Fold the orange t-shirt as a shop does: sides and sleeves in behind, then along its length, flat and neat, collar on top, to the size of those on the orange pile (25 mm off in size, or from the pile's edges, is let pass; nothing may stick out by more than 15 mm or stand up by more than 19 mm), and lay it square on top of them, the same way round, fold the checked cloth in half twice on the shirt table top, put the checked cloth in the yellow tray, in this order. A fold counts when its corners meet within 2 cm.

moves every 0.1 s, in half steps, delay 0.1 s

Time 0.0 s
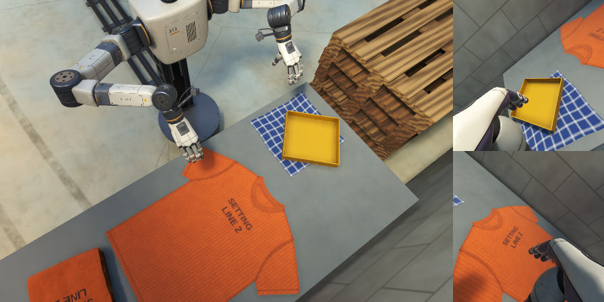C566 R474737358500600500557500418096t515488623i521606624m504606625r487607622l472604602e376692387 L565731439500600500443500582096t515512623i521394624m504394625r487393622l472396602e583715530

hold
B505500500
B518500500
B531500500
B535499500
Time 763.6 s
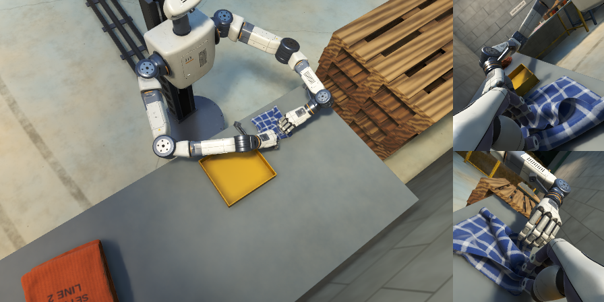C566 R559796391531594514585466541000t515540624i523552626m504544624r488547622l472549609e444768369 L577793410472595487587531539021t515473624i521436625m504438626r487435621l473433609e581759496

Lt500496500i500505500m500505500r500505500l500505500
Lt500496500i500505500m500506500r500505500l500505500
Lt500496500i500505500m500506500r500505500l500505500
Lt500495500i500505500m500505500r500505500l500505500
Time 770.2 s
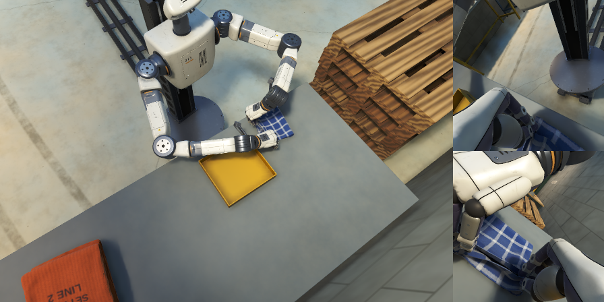C566 R559796391531594514585466541000t515541624i523551626m504544624r488547622l472549609e444768369 L542795422519598501598481503000t511455623i521455624m504451627r487453622l473451609e581751495

L488510495502486471500
L491510496502486471500
L497508499502486476500
L504508502502486480500
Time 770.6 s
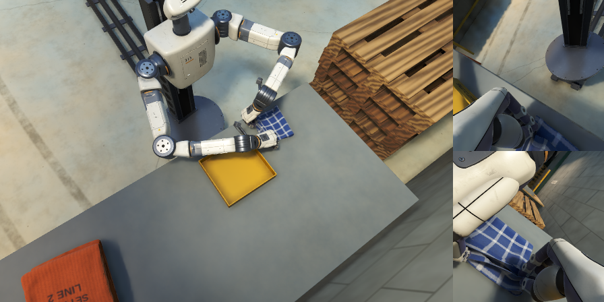C566 R559796391531594514585466541000t515541624i523551626m504544624r488547622l472549609e444768369 L540797421537593506592463512000t511455623i521455624m503450627r487453622l473451609e580746491

L508504505501490486500
L510502506502494492500
L510500506501496495500
L510500506
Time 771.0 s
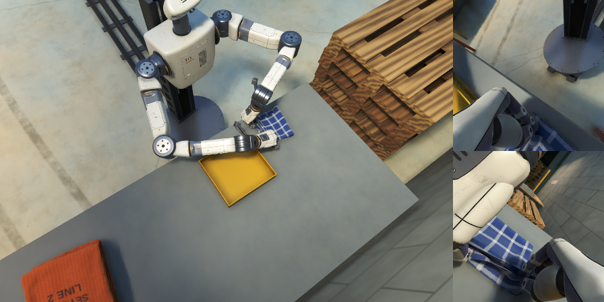C566 R559796391531594514585466541000t515541624i523551626m504544624r488547622l472549609e444768369 L542797422545589510587454517000t511455623i521455624m504451627r487453622l473451609e580744490

L508500505499498498500
L506500503499498498500
hold
hold
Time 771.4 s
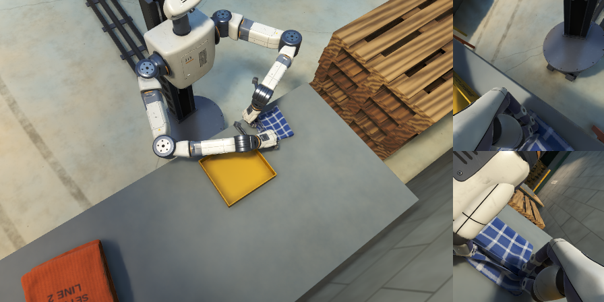C566 R559796391531594514585466541000t515541624i523551626m504544624r488547622l472549609e444768369 L544797423546588510586453519000t511455623i521455624m503450627r487453622l473451609e580744491

hold
R499500498t502513495i497490496m500500499r500502500l500502501 L500500500499500503500
R496498498t501502498i498501499m499511502r499511501l498508501 L503498501499498505500
R494498497t500489500i499515501m499520502r499519500l499517501 L504496500499496510500
R491498496t501483501i499512499m499522502r500520500l500518500 L504494500498496513500
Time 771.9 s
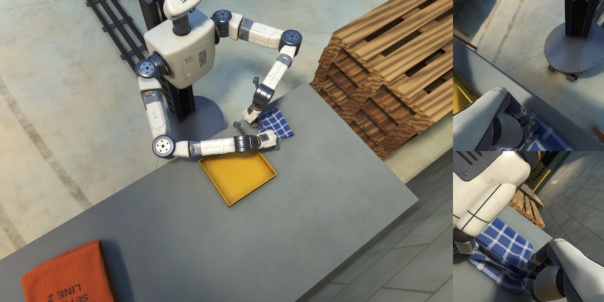C566 R558796391531594514585466541000t514541623i522554626m504548624r487553622l472553610e443768369 L544797423544589510587455520000t511455623i521455624m503450627r487453622l473451609e580744492

R490498494t501481501i498516498m501518500 L505492501496494516500
R490496494502500499500t500490501i498512498m501509500l501507499 L508492502495494519500
R492494495t500497500i498510499l501504499 L509492504494494522500
R492492495502500499500t500501500l500503500 L509492504494494522500
